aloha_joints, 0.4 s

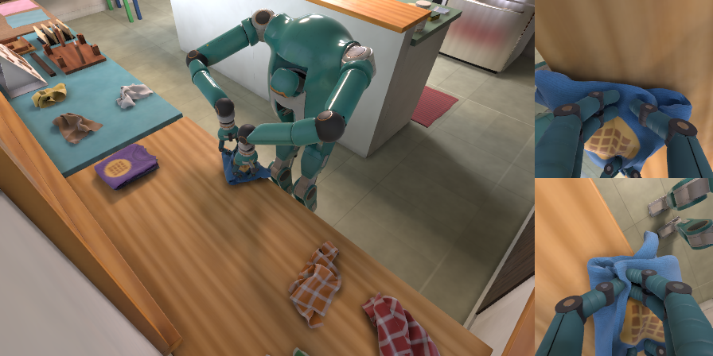R joints 69 40 -75 105 -110 80 106, 388 -69 807, 0 5 -100, -89 46 2, 0, tips 0 -7 142, 12 10 145, -12 11 145. L joints 84 42 -93 97 -95 59 52, 432 66 808, 1 -14 -99, 94 -35 5, 12, tips 0 16 145, 12 -13 146, -12 -14 147. Torso joints 486. Base. Camera 973 759 1761, -46 -48 -74, -72 70 0
[1.469, 0.735, -1.619, 1.687, -1.663, 1.034, 0.904, 0.10, 0.000, 0.016, 0.145, 0.012, -0.013, 0.146, -0.012, -0.014, 0.147, 1.210, 0.696, -1.302, 1.826, -1.911, 1.405, 1.850, 0.00, 0.000, -0.007, 0.142, 0.012, 0.010, 0.145, -0.012, 0.011, 0.145, 0.486, 0.000, 0.000, 0.000]

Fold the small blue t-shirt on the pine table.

[1.469, 0.735, -1.619, 1.687, -1.663, 1.034, 0.904, 0.10, 0.000, 0.016, 0.145, 0.012, -0.014, 0.146, -0.012, -0.014, 0.147, 1.216, 0.702, -1.296, 1.833, -1.903, 1.412, 1.853, 0.00, 0.000, 0.014, 0.129, 0.012, -0.009, 0.136, -0.012, -0.008, 0.136, 0.486, 0.000, 0.000, 0.000]
